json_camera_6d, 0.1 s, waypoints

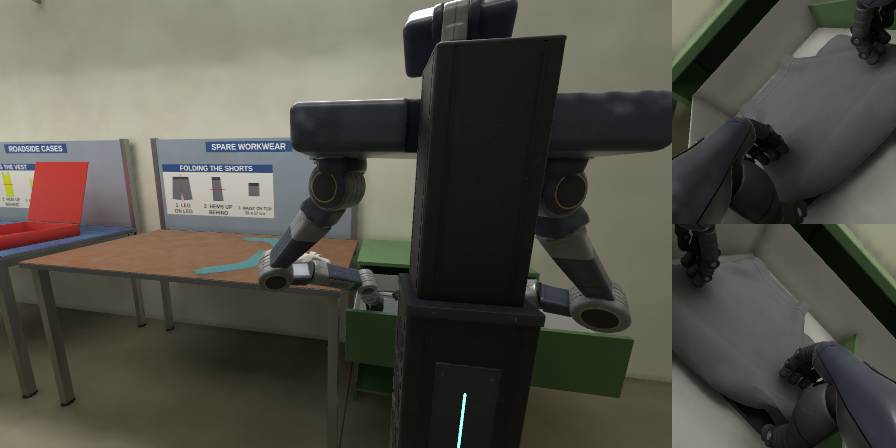R 350 382 924, -1 98 21, -4 -21 98, 58, tips 15 10 125, 21 83 125, 4 83 125, -12 84 122, -28 85 109. L 154 372 962, 0 98 22, -40 20 -90, 58, tips 15 -10 124, 21 -83 125, 4 -83 125, -12 -83 122, -28 -86 110. Base. Camera 1199, 1 -98 -18
{"right": {"position": [0.350, 0.382, 0.924], "rotation": [-0.999, -0.001, -0.042, -0.041, -0.212, 0.976], "gripper": 0.058, "thumb": [0.015, 0.010, 0.125], "index": [0.021, 0.083, 0.125], "middle": [0.004, 0.083, 0.125], "ring": [-0.012, 0.084, 0.122], "little": [-0.028, 0.085, 0.109]}, "left": {"position": [0.154, 0.372, 0.962], "rotation": [0.918, 0.090, -0.387, -0.397, 0.198, -0.896], "gripper": 0.058, "thumb": [0.015, -0.010, 0.124], "index": [0.021, -0.083, 0.125], "middle": [0.004, -0.083, 0.125], "ring": [-0.012, -0.083, 0.122], "little": [-0.028, -0.086, 0.110]}, "base": [0.000, 0.000, 0.000]}

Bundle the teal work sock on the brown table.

{"right": {"position": [0.351, 0.382, 0.919], "rotation": [-0.999, 0.005, -0.047, -0.047, -0.224, 0.973], "gripper": 0.059, "thumb": [0.014, 0.010, 0.125], "index": [0.021, 0.083, 0.125], "middle": [0.004, 0.083, 0.125], "ring": [-0.012, 0.084, 0.122], "little": [-0.028, 0.086, 0.109]}, "left": {"position": [0.154, 0.372, 0.957], "rotation": [0.918, 0.096, -0.384, -0.395, 0.198, -0.897], "gripper": 0.058, "thumb": [0.015, -0.010, 0.124], "index": [0.021, -0.084, 0.126], "middle": [0.004, -0.084, 0.125], "ring": [-0.012, -0.084, 0.122], "little": [-0.028, -0.086, 0.110]}, "base": [0.000, -0.001, 0.000]}
